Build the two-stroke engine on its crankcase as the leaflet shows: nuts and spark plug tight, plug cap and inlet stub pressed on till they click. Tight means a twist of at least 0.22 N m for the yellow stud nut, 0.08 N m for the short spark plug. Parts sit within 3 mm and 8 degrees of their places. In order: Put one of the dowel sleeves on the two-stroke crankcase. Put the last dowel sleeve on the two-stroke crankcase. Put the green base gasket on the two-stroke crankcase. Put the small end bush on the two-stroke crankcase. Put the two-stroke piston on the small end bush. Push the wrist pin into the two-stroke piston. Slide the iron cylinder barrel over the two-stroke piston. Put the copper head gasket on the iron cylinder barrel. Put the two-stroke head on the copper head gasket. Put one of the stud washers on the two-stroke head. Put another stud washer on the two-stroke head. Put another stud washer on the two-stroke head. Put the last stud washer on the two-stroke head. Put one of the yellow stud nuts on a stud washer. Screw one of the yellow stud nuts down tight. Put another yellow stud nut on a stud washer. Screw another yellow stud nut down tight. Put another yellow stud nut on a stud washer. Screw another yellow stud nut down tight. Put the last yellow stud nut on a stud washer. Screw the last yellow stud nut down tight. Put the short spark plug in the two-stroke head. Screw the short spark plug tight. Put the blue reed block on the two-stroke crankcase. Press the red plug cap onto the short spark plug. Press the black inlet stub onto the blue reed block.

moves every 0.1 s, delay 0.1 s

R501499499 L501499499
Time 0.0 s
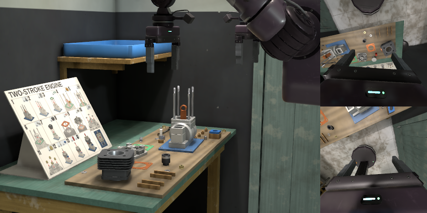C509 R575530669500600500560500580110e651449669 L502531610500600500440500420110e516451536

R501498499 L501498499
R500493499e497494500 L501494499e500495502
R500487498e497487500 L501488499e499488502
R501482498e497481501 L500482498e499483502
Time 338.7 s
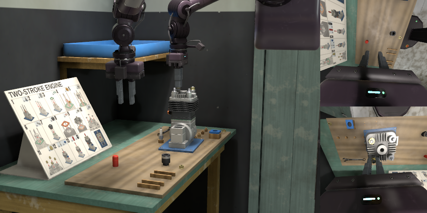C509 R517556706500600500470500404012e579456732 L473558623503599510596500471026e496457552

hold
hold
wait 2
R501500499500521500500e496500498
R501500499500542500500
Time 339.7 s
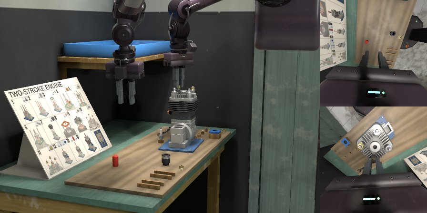C509 R517556706500600500416500445012e580458732 L473558623503599510596500471026e496457552

R501500499500549500500
R501500499500549500500
R501500499500549500500
R501500499500549500500e497504499
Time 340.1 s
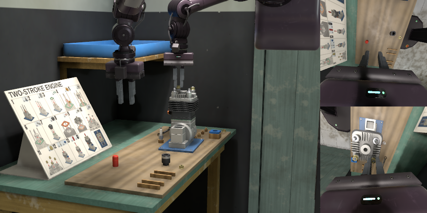C509 R517556706500600500402500518012e581462733 L473558623503599510596500471026e496457552

R501500499500549500500e496495498
R501500499500549500500
R501500499500549500500
R501500499500549500500e497503499
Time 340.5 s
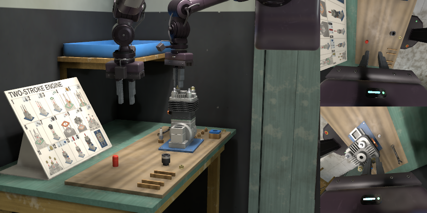C509 R517557706500600500441500581012e581462733 L473558623503599510596500471026e496457552

R501500499500549500500e496495498
R501500499500548500500
R501500499500548500500
R501500499500545500510e497503499
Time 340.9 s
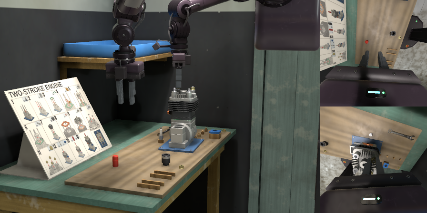C509 R517557706500600500512500599012e581462733 L473558623503599510596500471026e496457552

R501500499500528500509
R501500499500510500500
hold
R501499499500499500500
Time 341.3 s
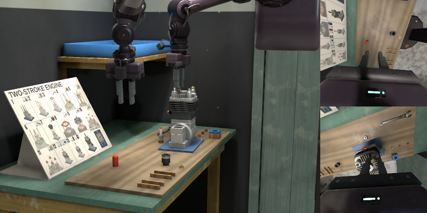C509 R517557706500600500554500584022e581463733 L473558623503599510596500471026e496457552

R501499499500496500500
R501498499500492500500
R501498499500491500500
R501499499500488500500
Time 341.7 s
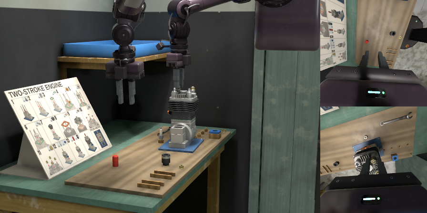C509 R517557706500600500548500588021e581463733 L473558623503599510596500471026e496457552

R500499499500473500500
R500499499500457500500
R501499499500451500500e496493498
R501499499500450500500
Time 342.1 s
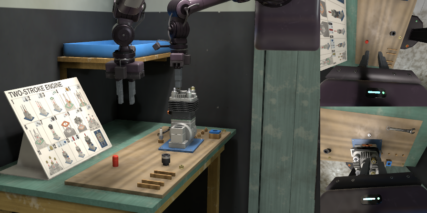C509 R517557706500600500509500600021e581462733 L473558623503599510596500471026e496457552

R501499499500449500500
R501499499500449501500e494493496
R501499499500450501500
R501499499500450500500
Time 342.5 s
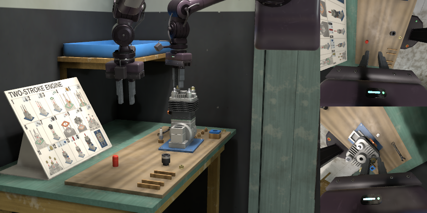C509 R517557706500600500444500583021e580459732 L473558623503599510596500471026e496457552

R502500499500449500500
R501499499500449500500e493491495
R501499499500450500500
R501499499500449501500
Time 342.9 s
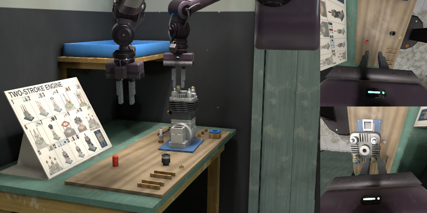C509 R517557706500600500400500509021e579455732 L473558623503599510596500471026e496457552

R501499498500449501500e497502499
R501499499501450500500
R501499500501450500500
R501499499500449500500e499501500
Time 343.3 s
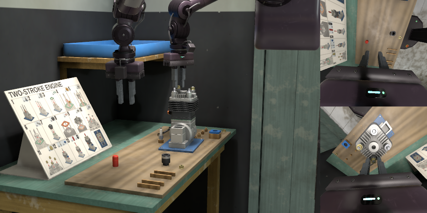C509 R517557706500600500423500437021e579454731 L473558623503599510596500471026e496457552

R501499499500449500500
R501499499500450500500e497501499
R501499499500450500500
R501500500500450500500
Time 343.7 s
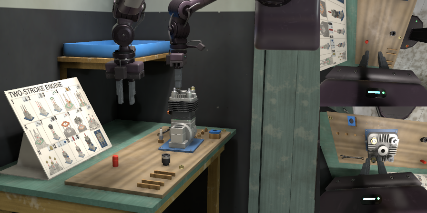C509 R517556706500600500490500400021e579454731 L473558623503599510596500471026e496457552

R501499499500449500500e498504500
R501499499500449500500
R501500499500449500500
R501499499500449500500e497502499
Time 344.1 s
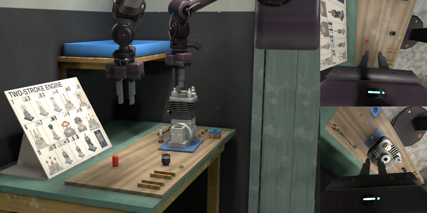C509 R517557706500600500563500423021e579454731 L473558623503599510596500471026e496457552

R501499499500450500500
R501499499500454500479
R501498499500471500500
R501499499500490500500
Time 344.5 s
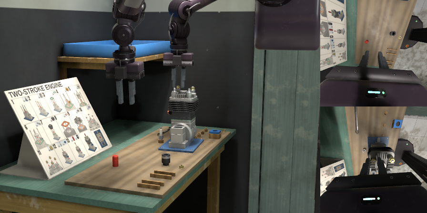C509 R517557706500600500599500487021e579453731 L473558623503599510596500471026e496457552

hold
hold
hold
R501500499500504500500
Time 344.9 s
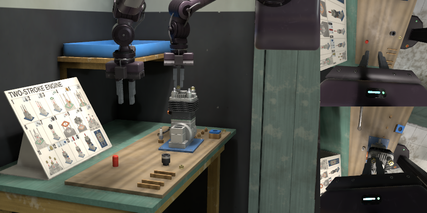C509 R517556706500600500600500496012e578453731 L473558623503599510596500471026e496457552

R501500499500522500500
R501500499500542500500
R501500499500551500500
R501500499500552500500
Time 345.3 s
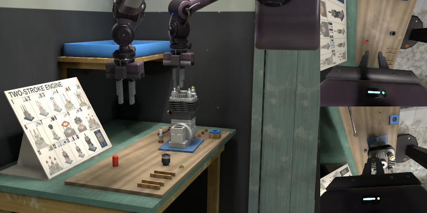C509 R517557706500600500589500454012e579455731 L473558623503599510596500471026e496457552

R501500499500552500500e498506500
R501500499500552500500
R501500499500552500500
R501499499500552500500
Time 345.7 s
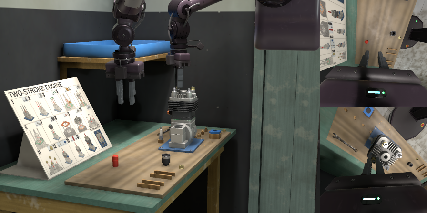C509 R517557706500600500529500404012e580458732 L473558623503599510596500471026e496457552

R501499499500552500500
R501499499500552500500e498505500
R501499499500552500500
R501499499500552500500e497504499
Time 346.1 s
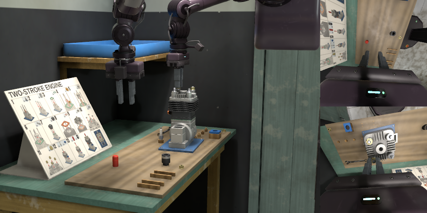C509 R517557706500600500460500408012e581462733 L473558623503599510596500471026e496457552

R501499499500552500500e496497498
R501499499500552500500
R501499499500552500500
R501499499500552500500e496498498
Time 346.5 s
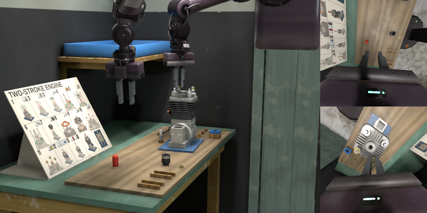C509 R517557706500600500403500475012e581462733 L473558623503599510596500471026e496457552

R501499499500552500500
R501499499500552500500e497503499
R501499499500552500500e494499497
R501499499500552500500e496495498
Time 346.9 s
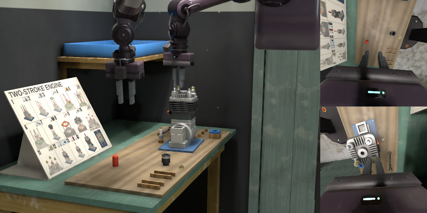C509 R517557706500600500415500553012e581463733 L473558623503599510596500471026e496457552

R501499499500552500500
R501499499500552500500e497504499
R501499499500552500500e497498499
R501499499500552500500
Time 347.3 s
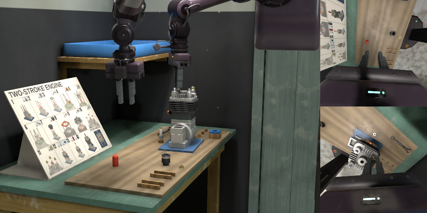C509 R517557706500600500479500598012e581462733 L473558623503599510596500471026e496457552

R501499499500552500500e497504499
R501499499500549500500
R501499499500530500500
R501499499500510500500
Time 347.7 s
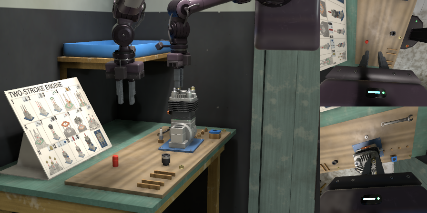C509 R517557706500600500546500589012e581463733 L473558623503599510596500471026e496457552

hold
hold
hold
hold
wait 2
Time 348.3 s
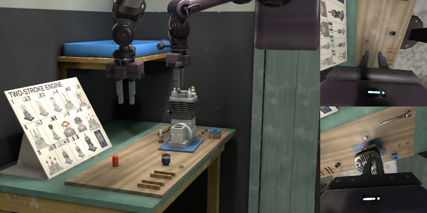C509 R517557706500600500553500585012e581464733 L473558623503599510596500471026e496457552

hold
R501499499500505500500
R501499499500509500510
R501499499500506500509
hold
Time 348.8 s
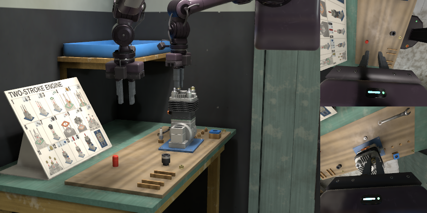C509 R517557706500600500559500581012e581464734 L473558623503599510596500471026e496457552

hold
hold
R501499499
hold
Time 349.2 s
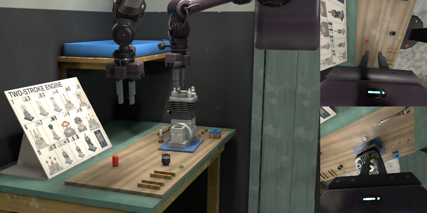C509 R517557706500600500560500580021e581464734 L473558623503599510596500471026e496457552

R501499499500496500500
R501500499500492500500
R501500499500491500500
R501500499500488500500
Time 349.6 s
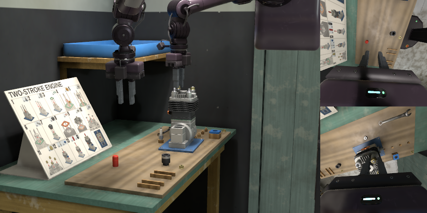C509 R517557706500600500554500584021e581464734 L473558623503599510596500471026e496457552

R501499499500473500500e496493498
R501499499500456500500
R500498499500449500500
R501499499500448500500
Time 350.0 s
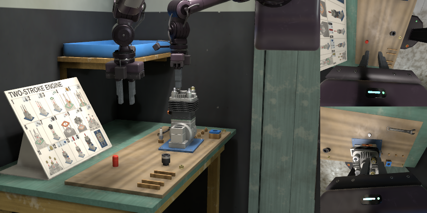C509 R517557706500600500507500600021e581462733 L473558623503599510596500471026e496457552

R501499499500448501500e495494497
R501499499500448500500
R501499499500448500500
R501500499500448500500e494492496
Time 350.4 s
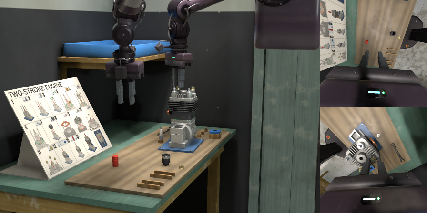C509 R517557706500600500440500580021e580459733 L473558623503599510596500471026e496457552

R501499499500447501500
R501498499500447501500
R501499499500448500500e493491495
R501500499501448500500
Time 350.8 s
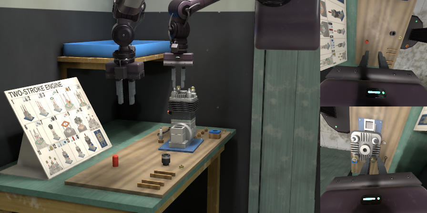C509 R517557706500600500400500502021e579456732 L473558623503599510596500471026e496457552

R500499498500448500500e496498498
R501499499500448500500
R502499500500448500500
R501499499500448501500e499502500
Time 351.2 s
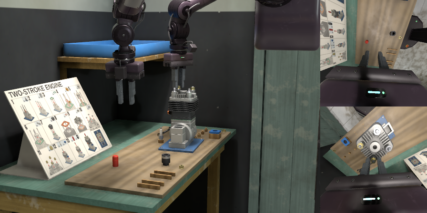C509 R517557706500600500430500429021e578454731 L473558623503599510596500471026e496457552

R501499499500448501500
R501499499500447500500e498503500
R500499499500448500500
R501500499500452500500
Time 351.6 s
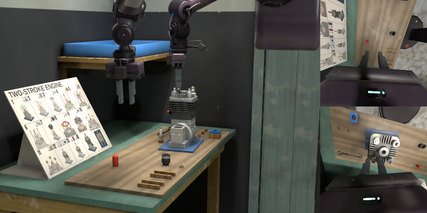C509 R517557706500600500503500400021e579454731 L473558623503599510596500471026e496457552

R501499499500470500500
R501499499500490500500
hold
R501499499500500500479
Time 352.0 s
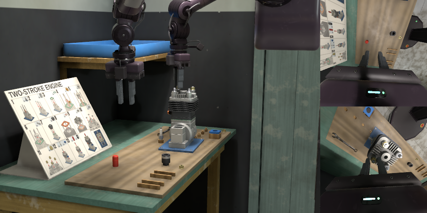C509 R517557706500600500539500408021e578453731 L473558623503599510596500471026e496457552

hold
hold
hold
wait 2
R501499499500504500500
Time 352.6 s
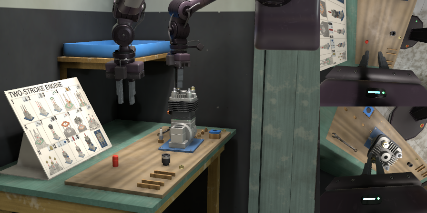C509 R517557706500600500539500408012e578453731 L473558623503599510596500471026e496457552

R501499499500521500500
R501499499500540500500
R501499499501548500500
R501499499501549500500
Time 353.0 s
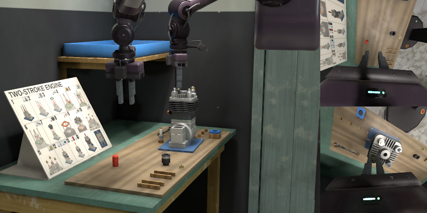C509 R517557706500600500517500401012e579455731 L473558623503599510596500471026e496457552

R501499499500549500500
R501499499500549500500e498506500
R501499499500549500500
R501499499500549500500
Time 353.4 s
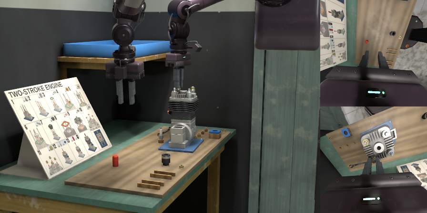C509 R517557706500600500437500423012e580459732 L473558623503599510596500471026e496457552

R501499499500549500500
R501499499500549500500e497504499
R501499499500549500500
R501499499500549500500
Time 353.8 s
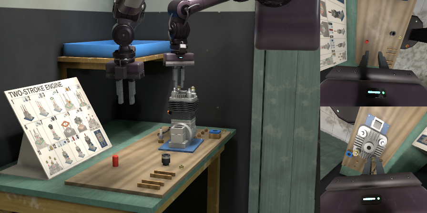C509 R517557706500600500401500488012e581461733 L473558623503599510596500471026e496457552

R501499498500550500500e497499499
R501499499500549500500
R501499499500549500500e497503499
R501498499500549500500e496500498
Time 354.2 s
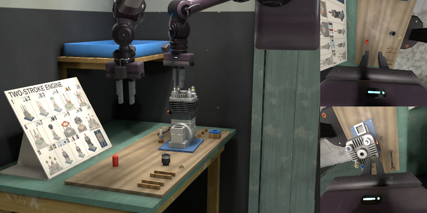C509 R517557706500600500419500559012e581462733 L473558623503599510596500471026e496457552

R501498499500549500500e496497498
R500498499500549500500
R500498499500550500500e497502499
R500498499500550500500e497498499
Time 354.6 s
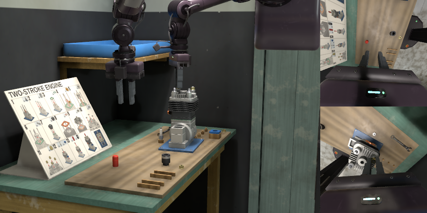C509 R517557706500600500482500598012e581463733 L473558623503599510596500471026e496457552

R500498499500549500500e497497499
R500498499500545500500
R500498499500528500500
R500498499500510500500
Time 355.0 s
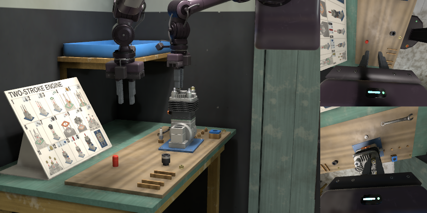C509 R517557706500600500554500584012e581462733 L473558623503599510596500471026e496457552

hold
hold
hold
hold
hold
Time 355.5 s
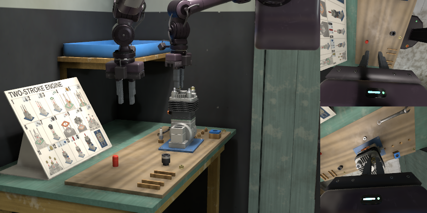C509 R517557706500600500561500579012e581463733 L473558623503599510596500471026e496457552

hold
hold
R501498499500499500510
R501498499500499500509
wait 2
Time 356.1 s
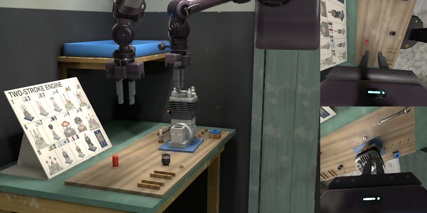C509 R517557706500600500560500580012e581463733 L473558623503599510596500471026e496457552

hold
R501500499
R501500499500498500500
R501500499500495500500
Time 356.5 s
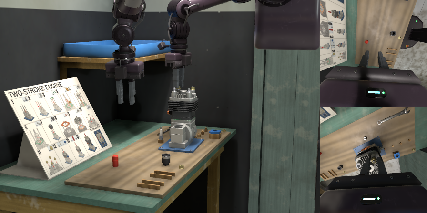C509 R517557706500600500560500580021e581463733 L473558623503599510596500471026e496457552

R501499499500492500500
R501499499500491500500
R501499499500483500500e496495498
R501499499500465500500
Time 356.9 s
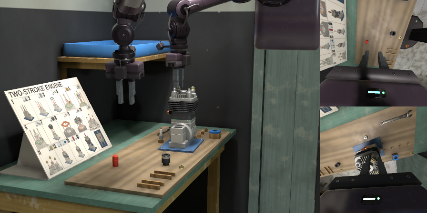C509 R517557706500600500553500585021e581463733 L473558623503599510596500471026e496457552

R501499499500452500500
R501499499500449501500e494493496
R501499499500448501500
R501499499501448500500
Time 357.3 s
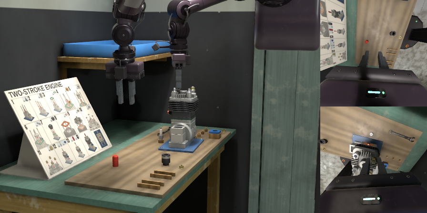C509 R517557706500600499499501600021e580460733 L473558623503599510596500471026e496457552

R501499499501448500500
R501499499500447500500e494491496
R502499499500447500500
R501499499500448500500
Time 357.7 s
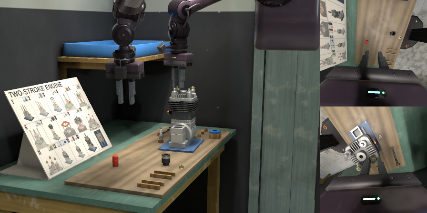C509 R517557706500600500420500560021e579456732 L473558623503599510596500471026e496457552

R501499499500448500500
R501499499500448500500
R501499499500448500500
R501499499500448501500e499503500
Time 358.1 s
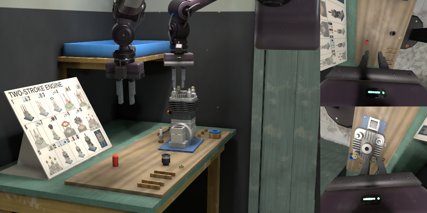C509 R517557706501600500401501484021e578454731 L473558623503599510596500471026e496457552

R501499499500448501500
R501500499500448500500
R500499499500447500500e496504499
R501499499500447500500
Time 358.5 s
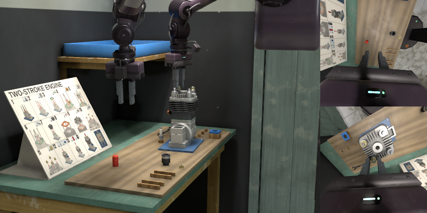C509 R517557706500600500443500418021e578453731 L473558623503599510596500471026e496457552

R502499500500448500500
R501499499500448500500e497502499
R500499499500458500500
R501499499500479500500
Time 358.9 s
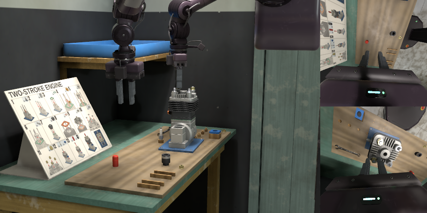C509 R517557706500600500521500402021e578454731 L473558623503599510596500471026e496457552

R501499499
hold
R501499499500500500479
R501499499
hold
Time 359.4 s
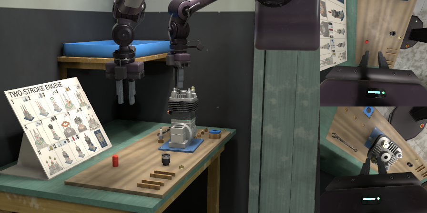C509 R517557706500600500539500408021e578454731 L473558623503599510596500471026e496457552

hold
hold
hold
R501499499500510500500
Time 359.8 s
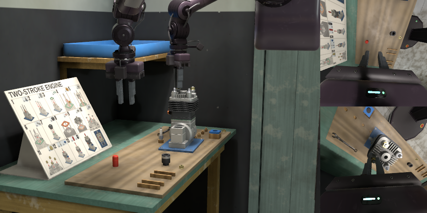C509 R517557706500600500539500408012e578454731 L473558623503599510596500471026e496457552

R501499499500530500500
R501499499501544500500
R501499499501548500500
R501499499500549500500e499506501
